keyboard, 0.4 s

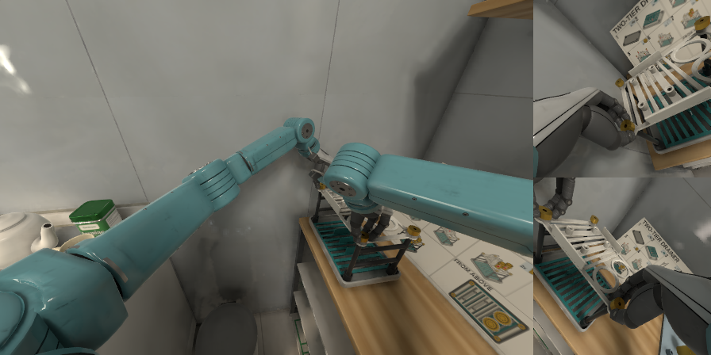R 225 322 297, 0 100 0, 94 0 35, 16, tips 14 31 124, 24 62 125, 6 63 125. L 190 321 526, 0 100 0, -92 0 -40, 16, tips 16 -31 124, 24 -64 125, 7 -62 125. Base. Head 34 29. Camera 508, 0 49 87, 100 0 0

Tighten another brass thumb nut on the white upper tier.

R> thumb -3 -20 6 index 2 10 3 middle 0 10 4 L> r1 thumb -1 20 7 index 1 -9 2 middle 0 -10 4
